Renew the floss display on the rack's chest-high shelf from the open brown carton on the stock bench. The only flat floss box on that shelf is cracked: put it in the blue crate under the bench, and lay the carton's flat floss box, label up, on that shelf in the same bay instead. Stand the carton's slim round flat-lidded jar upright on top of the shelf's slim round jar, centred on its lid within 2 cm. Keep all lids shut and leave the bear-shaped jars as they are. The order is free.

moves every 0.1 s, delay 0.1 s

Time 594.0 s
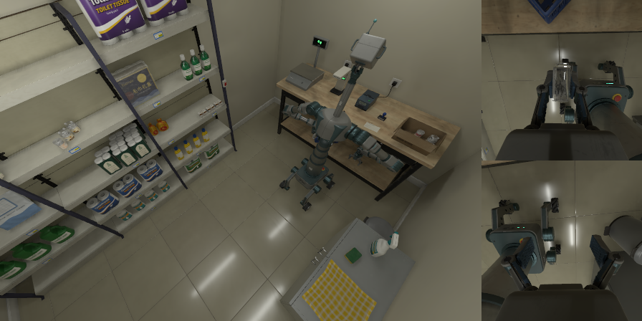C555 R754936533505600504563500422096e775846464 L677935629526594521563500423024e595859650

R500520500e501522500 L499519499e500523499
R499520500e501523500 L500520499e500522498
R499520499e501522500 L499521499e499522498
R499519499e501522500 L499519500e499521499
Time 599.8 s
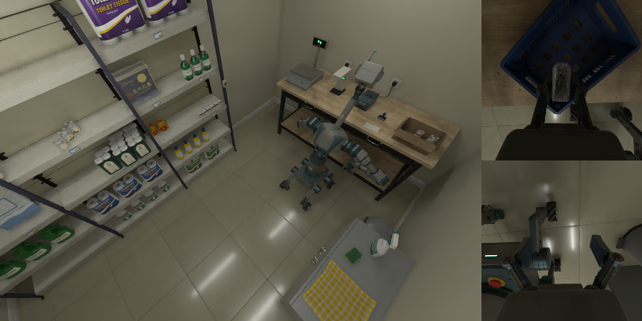C555 R755986534506600505562500422096e778901463 L736982697526594521563500422024e642924665

L511524511
L505529505
L501532502
L500534501
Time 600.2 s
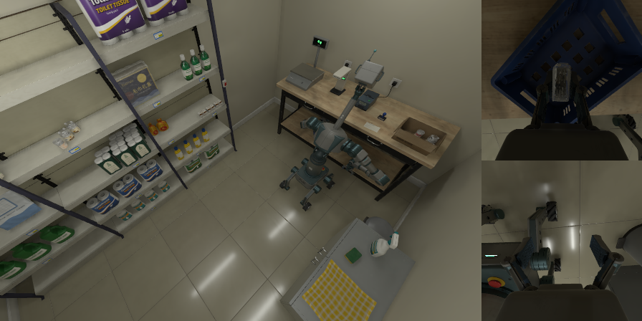C555 R755986534506600505562500422096e778901463 L741993701526594521562500422024e652926663

L499535500
L499533500
L499520500
L499506499
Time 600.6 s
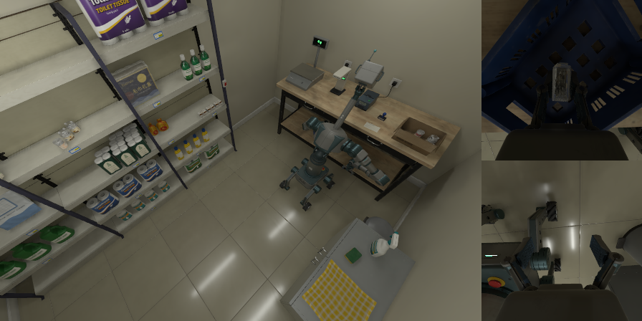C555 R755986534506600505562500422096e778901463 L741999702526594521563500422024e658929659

hold
hold
hold
L499501500
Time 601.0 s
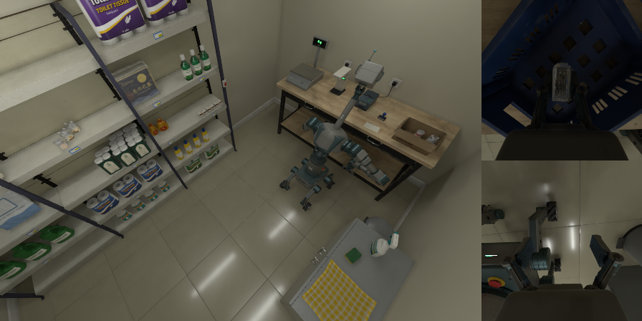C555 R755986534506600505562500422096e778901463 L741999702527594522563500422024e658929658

L499503500
L499504499
L499504499
L499504499
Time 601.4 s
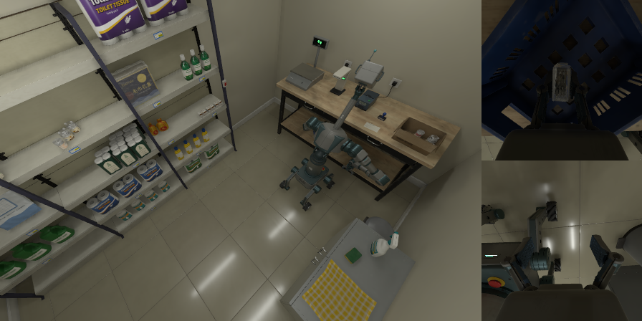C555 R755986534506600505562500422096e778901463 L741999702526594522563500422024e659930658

L500504500
L500504500
L499504500
L499504499
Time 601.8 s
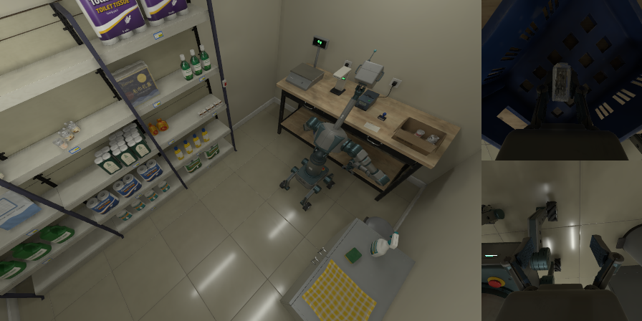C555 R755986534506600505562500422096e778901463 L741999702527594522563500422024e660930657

L499498500
L499498500
L500498500
hold
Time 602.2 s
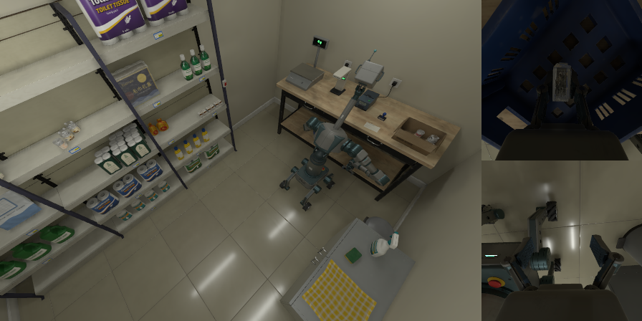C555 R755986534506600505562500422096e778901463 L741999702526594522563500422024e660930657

hold
hold
L499498500500500500530
hold
hold
